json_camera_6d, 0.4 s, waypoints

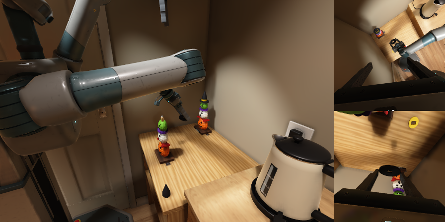R 108 29 927, 54 67 51, -38 -35 86, 79. L -8 -472 794, 10 92 37, -9 38 -92, 128. Base. Camera 577, -3 -92 -38
{"right": {"position": [0.108, 0.029, 0.927], "rotation": [-0.748, 0.661, -0.067, -0.384, -0.348, 0.855], "gripper": 0.079}, "left": {"position": [-0.008, -0.472, 0.794], "rotation": [0.991, -0.061, -0.123, -0.091, 0.379, -0.921], "gripper": 0.128}, "base": [0.000, 0.000, 0.000]}

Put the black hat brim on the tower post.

{"right": {"position": [0.009, -0.014, 0.800], "rotation": [-0.766, 0.642, -0.034, -0.329, -0.345, 0.879], "gripper": 0.072}, "left": {"position": [-0.008, -0.472, 0.794], "rotation": [0.991, -0.059, -0.122, -0.091, 0.380, -0.921], "gripper": 0.128}, "base": [0.000, 0.000, 0.000]}
